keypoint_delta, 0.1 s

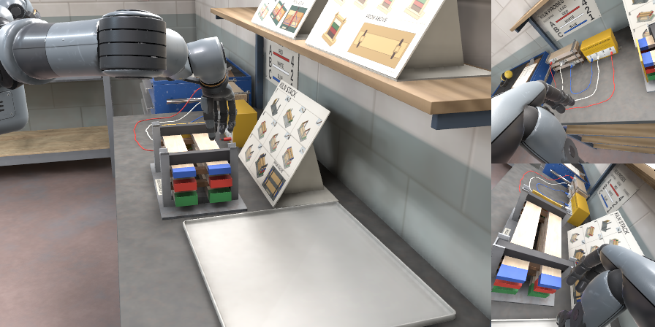R -74 373 1201, 0 100 0, 20 0 98, 37, tips 17 19 123, 26 73 125, 6 73 125, -15 74 121. L -587 288 1635, 0 100 0, -67 0 -74, 96, tips 17 13 122, 29 -106 123, 6 -107 125, -18 -107 121. Camera 625, 0 36 93, 100 0 0

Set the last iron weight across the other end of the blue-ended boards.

R505498493498499499500500499t500500500i500500500m500501500r500500500 L500500500501500501501500501
